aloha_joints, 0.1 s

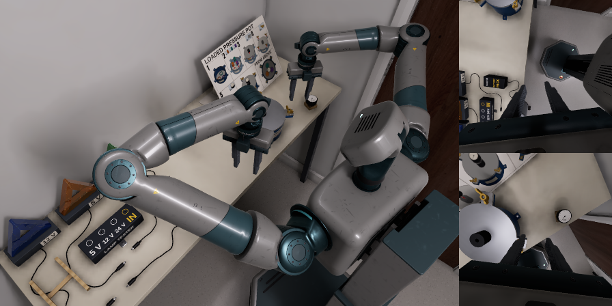R joints 110 58 -112 109 -81 82 81, 561 -354 142, 0 1 -100, -53 -85 -1, 54. L joints 128 37 -87 136 -51 87 35, 338 136 328, 0 0 -100, -89 -46 0, 50. Torso joints 699. Base. Camera -99 546 1189, 47 -37 -80, -63 -78 -1
[2.227, 0.654, -1.513, 2.366, -0.885, 1.516, 0.610, 0.39, 1.927, 1.010, -1.948, 1.908, -1.416, 1.434, 1.406, 0.42, 0.699, 0.000, 0.000, 0.000]

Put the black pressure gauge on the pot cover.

[2.228, 0.654, -1.513, 2.365, -0.884, 1.516, 0.610, 0.39, 1.900, 1.099, -1.952, 1.809, -1.446, 1.455, 1.097, 0.42, 0.699, 0.000, 0.000, 0.000]
